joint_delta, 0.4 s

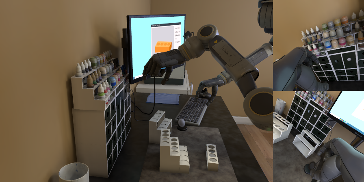R joints -61 -62 31 116 -38 -8 82, 341 -222 165, 33 21 -92, 91 20 37, 28, tips 15 17 124, 15 76 125, 6 44 74, -10 40 66, -22 39 59. L joints 23 40 -64 107 -7 -86 72, 554 66 338, 38 -18 -91, -88 -36 -30, 40, tips 15 -6 125, 15 -80 126, 6 -44 74, -10 -40 66, -22 -39 60. Torso joints 682. Camera 469 880 537, 17 -94 -29, -98 -18 -1

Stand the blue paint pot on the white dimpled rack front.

R500500500500500500500499t500500500i500500500m500500500r500500500l500500501 L333634630319491407695488t500495500i500508500m500501500r500500500l499500500
